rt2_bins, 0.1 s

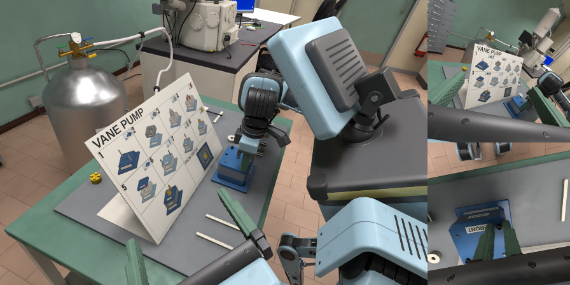R 383 31 101, 1 1 -100, -5 100 1, 16. L 389 416 331, 71 -68 -16, -62 -72 32, 110. Base. Camera 312 562 588, 25 -74 -62, -92 -38 9

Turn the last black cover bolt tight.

0 128 128 128 127 127 171 218 128 128 128 128 128 128 0 128 128 128
